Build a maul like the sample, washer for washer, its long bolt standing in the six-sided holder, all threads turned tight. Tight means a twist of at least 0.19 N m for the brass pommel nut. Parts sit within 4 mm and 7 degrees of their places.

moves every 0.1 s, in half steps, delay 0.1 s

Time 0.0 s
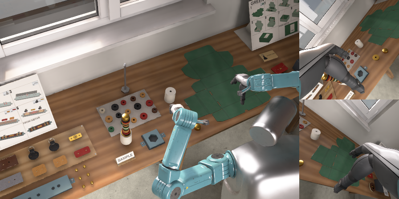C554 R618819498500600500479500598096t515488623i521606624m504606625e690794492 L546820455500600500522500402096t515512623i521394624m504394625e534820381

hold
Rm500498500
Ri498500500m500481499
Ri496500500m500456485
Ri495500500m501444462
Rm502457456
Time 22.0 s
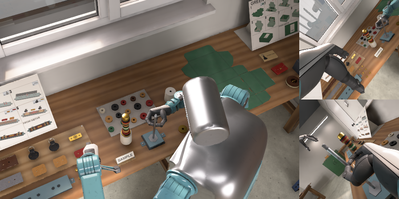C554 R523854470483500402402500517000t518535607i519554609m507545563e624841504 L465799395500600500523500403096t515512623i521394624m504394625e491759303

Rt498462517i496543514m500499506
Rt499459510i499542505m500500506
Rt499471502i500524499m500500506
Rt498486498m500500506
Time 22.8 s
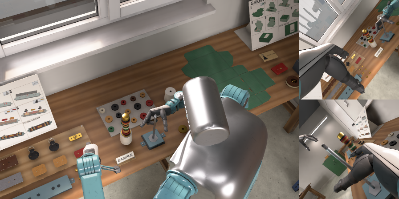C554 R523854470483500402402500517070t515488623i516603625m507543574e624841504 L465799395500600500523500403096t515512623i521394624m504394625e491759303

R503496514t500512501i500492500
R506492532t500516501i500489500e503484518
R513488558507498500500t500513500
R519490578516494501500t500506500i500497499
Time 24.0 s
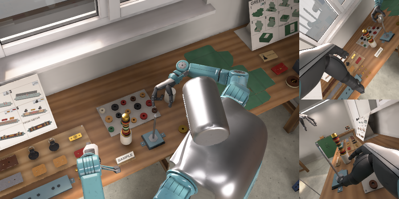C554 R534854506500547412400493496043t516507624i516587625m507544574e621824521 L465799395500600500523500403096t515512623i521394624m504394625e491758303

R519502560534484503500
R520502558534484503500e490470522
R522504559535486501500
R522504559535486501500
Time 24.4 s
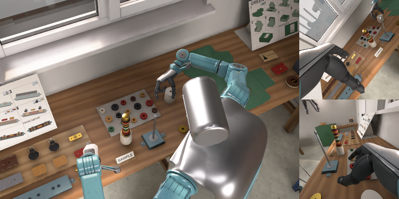C554 R539856519508567427401494484043t516507624i516586625m507544574e619818526 L465799395500600500523500403096t515512623i521394624m504394625e491759304

R521504561536486504500
R521504561536486504500
R520508558534486503500
R519516552531488500500
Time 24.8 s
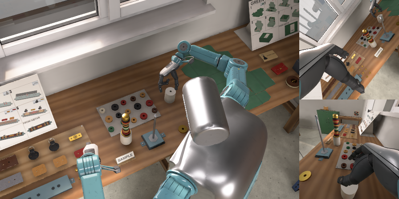C554 R543858533513584447404497473043t516507624i516586625m507544574e618814528 L465799395500600500523500403096t515512623i521394624m504394625e491759303

R513524539522492500500
R508528521512496500500
R503522507504498500500
hold
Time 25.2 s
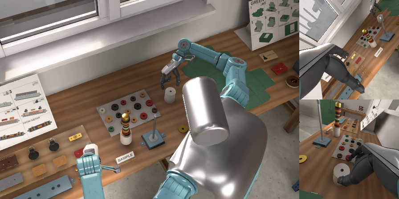C554 R545863539514589457405500469043t516507624i516586625m507544574e617815528 L465799395500600500523500403096t515512623i521394624m504394625e491759304

R500502500
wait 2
R502508494
R504518486
R504528486
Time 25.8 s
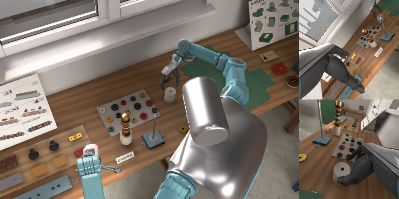C554 R545864538515589457405500469043t516507624i516586625m507544574e618815528 L465799395500600500523500403096t515512623i521394624m504394625e491759304

R503532492
R500534496
R500528500
R500518500
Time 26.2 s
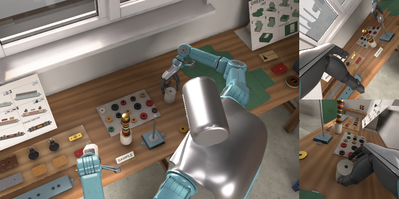C554 R546871536514589457405500469043t516507624i516586625m507544574e617818527 L465799395500600500523500403096t515512623i521394624m504394625e491759304

hold
hold
hold
Rt500504500i500495500
Rt500505500i500494500
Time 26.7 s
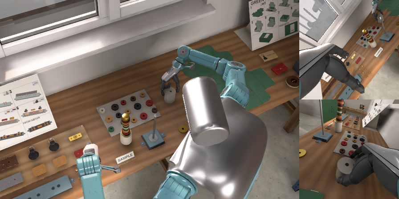C554 R546872536514589457405500469043t516507624i516586625m507544574e617818526 L465799395500600500523500403096t515512623i521394624m504394625e491759303

hold
Rt500504500i500495500
Rt500504500i500495500
Ri500495500
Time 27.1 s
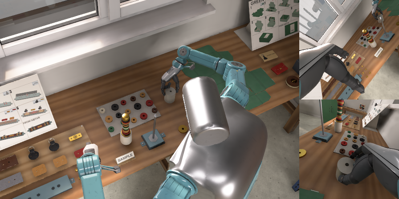C554 R546872536514589457405500469035t515512624i516580625m507544574e617818526 L465799395500600500523500403096t515512623i521394624m504394625e491759303

Rt500504500i500501500
Ri500496500
Rt500509499i500490499m500500497
Rt501514498i501483497
R500494500t501515498m500500497
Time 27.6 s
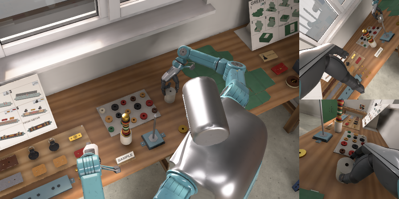C554 R546872536514589457405500469031t515515624i515577625m507544572e617818526 L465799395500600500523500403096t515512623i521394624m504394625e491759303

R500478500t501517498i502483497m500500497
R496454495m500500497
R487432480500498500500m500500497
R476420463500494500500m500500497
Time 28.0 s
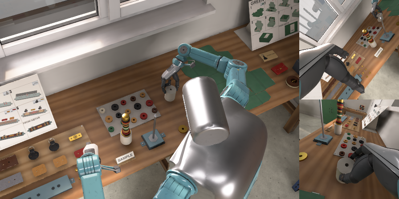C554 R545866535515589457405501469030t515515624i515576625m507544569e618816527 L465799395500600500523500403096t515512623i521394624m504394625e491759304

R463422443500492500500e498476511
R455426429500492500500m500500497
R451428424499492502500
R451430424499490502500m500500497
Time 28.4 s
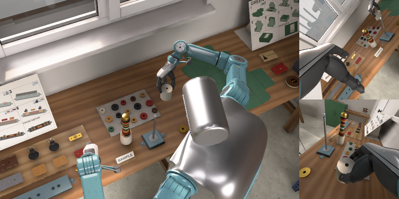C554 R536848521517589458407501463030t515515624i515576625m507544565e616812530 L465799395500600500523500403096t515512623i521394624m504394625e491758304

R453432425500490500500
R452430422498490499500
R451430424497492501500m500501499
R451430424499492502500
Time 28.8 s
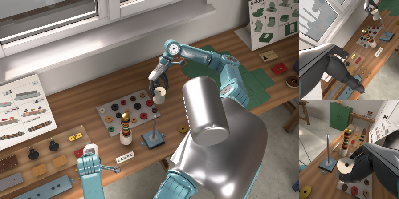C554 R526833505520589459410501456031t515515624i515576625m507544563e604813531 L465799395500600500523500403096t515512623i521394624m504394625e491758304

R453430425500492500500
R457432425500492500500
R466436431499492502500
R477444443497494501500
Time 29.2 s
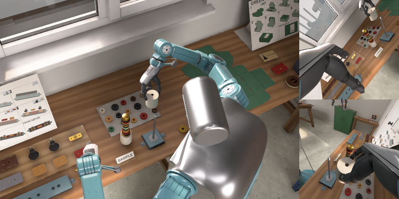C554 R518819489523589461413501451031t515515624i515576625m507545563e588812531 L465799395500600500523500403096t515512623i521394624m504394625e491758304

R492458460
R503474476
R505488489500500500500
hold
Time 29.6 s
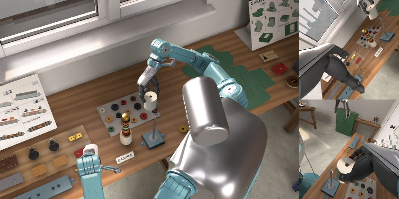C554 R517813483523589461413501450031t515515624i515576625m507545563e583810531 L465799395500600500523500403096t515512623i521394624m504394625e491758304

hold
R509500486
R518502471
R525504461
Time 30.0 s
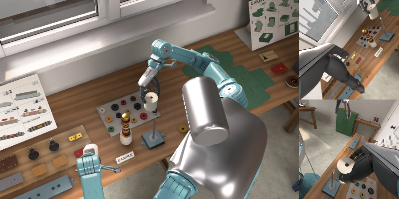C554 R519813480523589461413501450031t515515624i515576625m507545563e584811531 L465799395500600500523500403096t515512623i521394624m504394625e491759303

R524504458
R520506465
R514510478
R506514490
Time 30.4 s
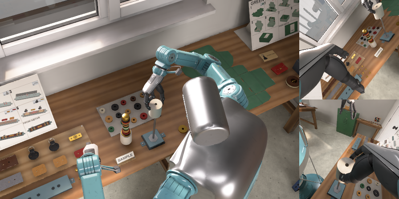C554 R523815473523589461413501450031t515515624i515576625m507545563e586812530 L465799395500600500523500403096t515512623i521394624m504394625e491759303

R502518497
R500532500
R500550500
R500572500
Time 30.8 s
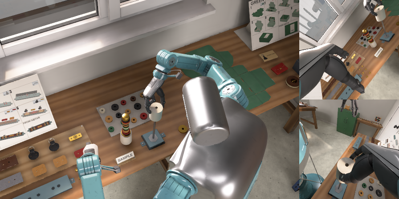C554 R523820473523589461413501450031t515515624i515576625m507545563e588814530 L465799395500600500523500403096t515512623i521394624m504394625e491759303

R499586502
R501594503
R502596501
R500596500
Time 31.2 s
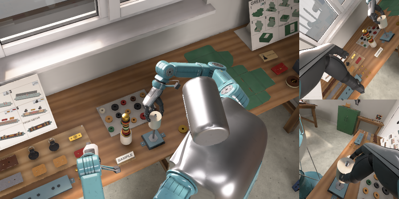C554 R523842473523589461413501450031t515515624i515576625m507545563e596823526 L465799395500600500523500403096t515512623i521394624m504394625e491759303

R500594500
R500592500
R502586501
R500566500
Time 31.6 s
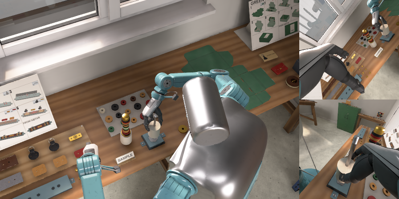C554 R523861473524589461413501450031t515515624i515577625m507545563e601829522 L465799395500600500523500403096t515512623i521394624m504394625e491759303

R500544500
R500522500
hold
hold
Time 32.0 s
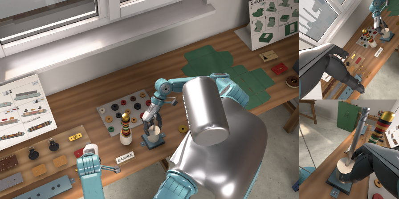C554 R523867473523589461413501450031t515515624i515577625m507545563e602831520 L465799395500600500523500403096t515512623i521394624m504394625e491759303

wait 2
Rt502516497i501484497
Rt502512499i501490500
Rt501499502i500504502m500500503
Rt500484501i500518501m500499507
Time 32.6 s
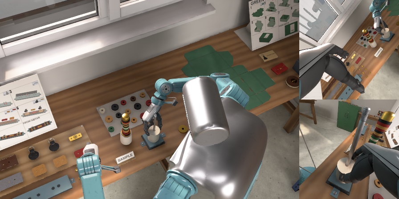C554 R523867473523589461413501450031t515515624i515577626m507545563e602831520 L465799395500600500523500403096t515512623i521394624m504394625e491759303

Rt500477499i500523498m500499509
Rt500480498i500523496m500499508
Rt500486497i501514497
Rt500492498
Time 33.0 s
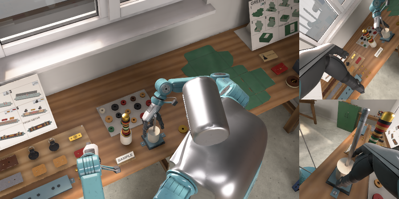C554 R523867473523589461413501450063t515494624i515602624m507543573e602831520 L465799395500600500523500403096t515512623i521394624m504394625e491759303

hold
hold
hold
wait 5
R490496515t500510502i500490502
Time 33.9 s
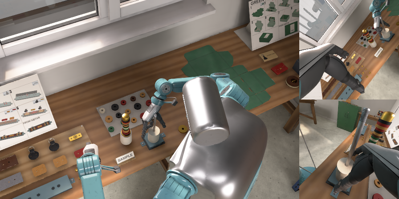C554 R523867473523589461413501450072t515488623i516606624m507543574e602831520 L465799395500600500523500403096t515512623i521394624m504394625e491759303

R480492535t500515502i499484502
R469488561500498500500t500516498i499484498 L500500500
R471488576502494501500t500512494i500488492
R515502566502486504500t500510488i500489485
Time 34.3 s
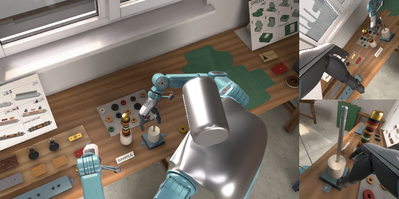C554 R518865484524589462414501448045t515505622i515587623m507543574e597829522 L465799395500600500523500403096t515512623i521394624m504394625e491759303

R568524543506476506500t500509486i500496492
R597536526506470506500t500505491i500497493
R601538519507470504500t499502498i500498498
R601538517507470504500t500504500i501494497m500500499
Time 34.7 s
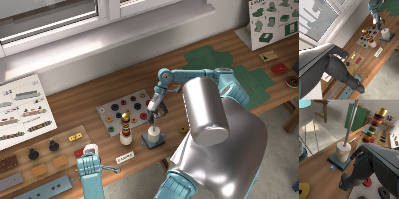C554 R535871492527592470426500433034t515513610i515580612m507543574e609825524 L466799395500600500523500403096t515512623i521394624m504394625e491759303

R601538512507472504500t500501499i500499500m500500501
R595540496505478503500t500504497i500497500m500500499
R584540480503484502500t501507498i501495500m500500497
R559532474t501508498i501492498
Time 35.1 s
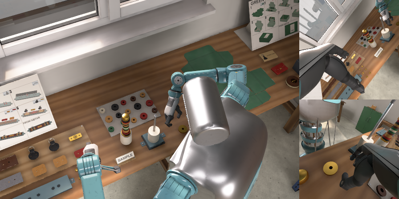C554 R555880491528593478438500422027t515518609i516576611m507543573e623819524 L466799395500600500523500403096t515512623i521394624m504394625e491759303

R536522478t500497500i500503498m500500502
R516510489
hold
R500500500
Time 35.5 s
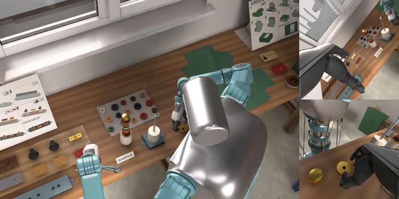C554 R560883489528593478439500421030t515516609i516578609m507543574e626817524 L465799395500600500523500403096t515512623i521394624m504394625e491759303

Ri500501500
R500502500
R505512496e499498502
R510522492
R508526495
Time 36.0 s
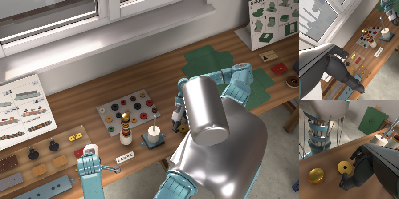C554 R561885488529593478439500421032t515515609i516579609m507543575e626817524 L465799395500600500523500403096t515512623i521394624m504394625e491759303

R506524499
R502514501
R500506500
Rt500499500
hold
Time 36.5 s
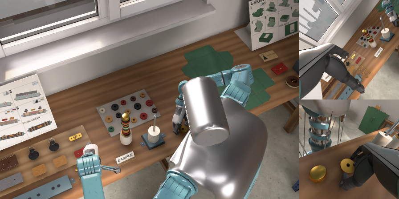C554 R562888488528593478439500421032t516515608i516579609m507543575e626819523 L465799395500600500523500403096t515512623i521394624m504394625e491759303

Rt500502498i500497498
Rt500505499i500495499
Rt500505499
Rt500505500i500495500
Rt501505500i501495500
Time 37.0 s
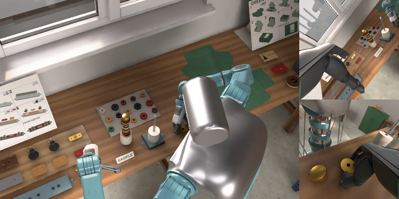C554 R562888488528593478439500421026t516518607i516575608m507543575e626819523 L465799395500600500523500403096t515512623i521394624m504394625e491759303

Rt500501499i500498499m500500499
Rt500503499i501496499m500500497
Rt500506498i501494497
R500496500m500500497
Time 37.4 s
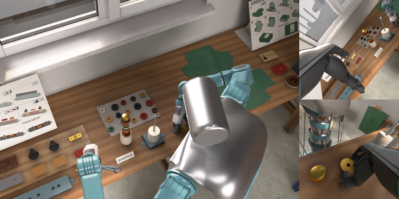C554 R562888488528593478439500421025t516519606i517574607m507543573e626819523 L465799395500600500523500403096t515512623i521394624m504394625e491759303

R498480499m500500497
R493460500t500504499i501496499m500500497
R475440498500504500500t500503499m500500497
R457422496500510500500t500504499m500500497
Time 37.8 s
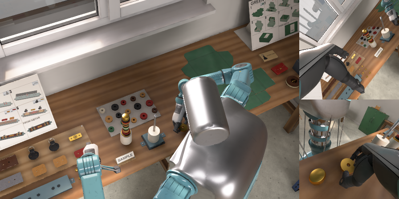C554 R560881488528593478438501422024t517520607i517573607m507543569e626816524 L466799395500600500523500403096t515512623i521394624m504394625e491759303

R440416493498512499500t500505499i500495499m500500497
R430418491498514499500t500506499i500494499m500500497
R425418491500516500500m500500497
R424418492500516500500t500507498i501493498
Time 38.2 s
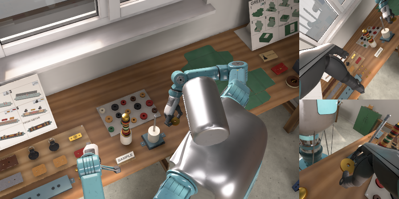C554 R548866486527593476431501427024t517520607i516573608m507543566e621817526 L465799395500600500523500403096t515512623i521394624m504394625e491759303

R424420492500514500500m500501498
R425420491500514500500t500508498i501492498
R425420491499516502500
R427420492499516502500
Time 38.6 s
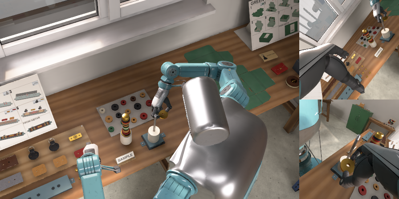C554 R530846484523593473423501436024t517520607i516573608m507544563e603820528 L465799395500600500523500403096t515512623i521394624m504394625e491759303

R433422490500514500500
R442428487500512500500
R467446481500508500500
R494466480
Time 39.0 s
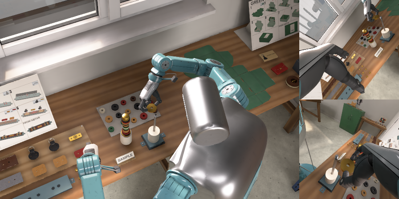C554 R518832481521593471418501443024t516520607i516573608m507544563e588817529 L465799395500600500523500403096t515512623i521394624m504394625e491759303

R506484487500502500500
R503494495
hold
R500500500499500502500
hold
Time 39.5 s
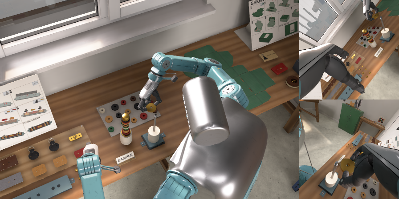C554 R518830479521593471417501444024t516520607i516573608m507544563e588817529 L465799395500600500523500403096t515512623i521394624m504394625e491759303

hold
R510500485
R521502471
R524504466
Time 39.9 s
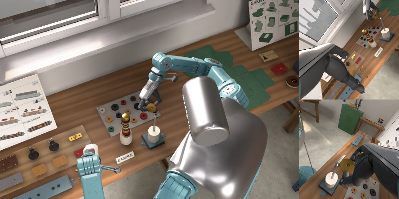C554 R520830477520593470417500444024t516520607i516573608m507544563e589817529 L465799395500600500523500403096t515512623i521394624m504394625e491759303

R522508469
R515514481
R504522493
R500540500
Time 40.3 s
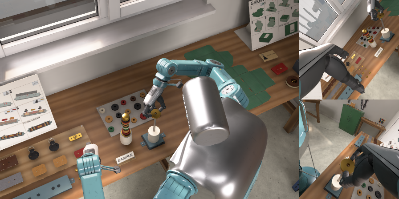C554 R524832472520593470417500444024t516520607i516573608m507544563e591818528 L465799395500600500523500403096t515512623i521394624m504394625e491759303

R500560500
R500580500
R500596500
R502600501
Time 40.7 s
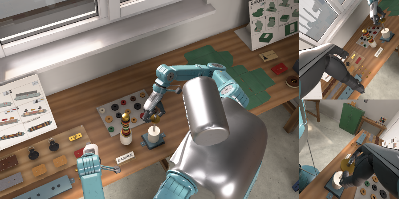C554 R524846472520593470417500444024t516520607i516573608m507544563e597825525 L465799395500600500523500403096t515512623i521394624m504394625e491759303

R502594501
R500572500
R500548500
R500522500
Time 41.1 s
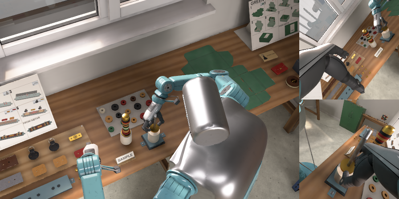C554 R524864472520593470417500444024t516520607i516573608m507544563e601830522 L465799395500600500523500403096t515512623i521394624m504394625e491759303

hold
hold
hold
R499500502t500504499i500496499
R497500505t500499500i500499500
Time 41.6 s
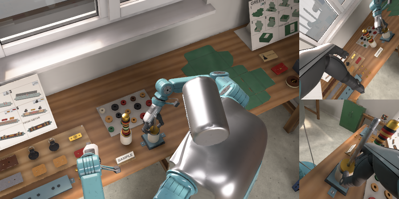C554 R524866472520593470417500444024t516520607i516573608m507544563e601830521 L465799395500600500523500403096t515512623i521394624m504394625e491759303

R489498517i500501500
R478496531t499498500i500502500
R461496551500504500500t498498500i500503500
R444500566500512500500t499495502i499506501m500499504
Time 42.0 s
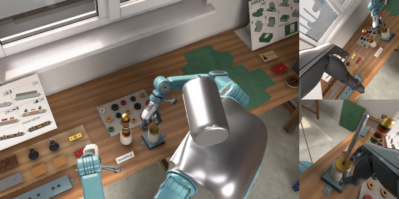C554 R519865478520593470417500445027t516518607i516575608m507544563e598829522 L465799395500600500523500403096t515512623i521394624m504394625e491759303

R433508571500522500500m500500506
R427518570500530500500m500500506
R424522570502534501500m500500506
R423522572503534499500m500500505
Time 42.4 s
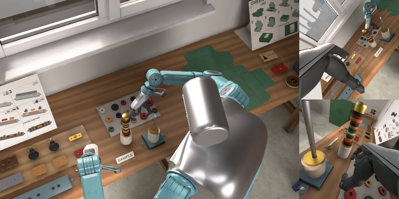C554 R504868493514593466408500462033t515514609i515580609m507544570e589829521 L465799395500600500523500403096t515512623i521394624m504394625e491759303

R422520571502536501500
R423522569502536501500m500500502
R423522569502536501500
R423522569502534501500
